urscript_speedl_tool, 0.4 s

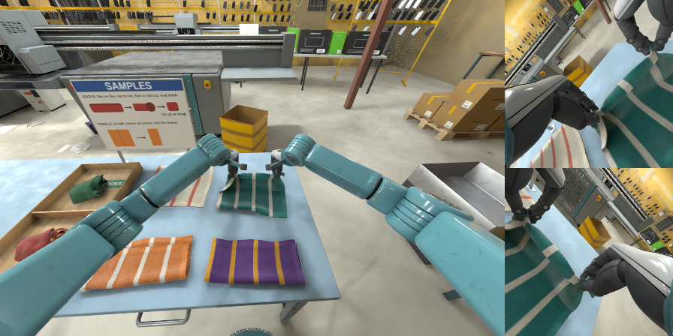R 93 460 483, -1 100 6, -18 -6 98, 0, tips 10 37 124, 21 51 125, 3 53 127. L -74 459 484, 1 100 6, -17 6 -98, 1, tips 15 -34 125, 22 -50 126, 5 -50 126. Base. Head 0 42. Camera 1383, 0 67 74, 100 0 0

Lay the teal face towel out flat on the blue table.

speedl(in_tool([-0.010, 0.048, 0.068, 0.04, -0.01, 0.00]), a=5) # right
rq_move(255) # right
set_thumb([0.000, 0.000, 0.000]) # right
set_index([0.000, 0.000, 0.000]) # right
set_middle([0.000, 0.000, 0.000]) # right
speedl(in_tool([-0.009, -0.048, 0.068, -0.04, 0.01, 0.00]), a=5) # left
rq_move(255) # left
set_thumb([0.000, 0.000, 0.000]) # left
set_index([0.000, 0.000, 0.000]) # left
set_middle([0.000, 0.000, 0.000]) # left
set_base([0.000, 0.000, 0.000])
set_head([0.00, 0.00])
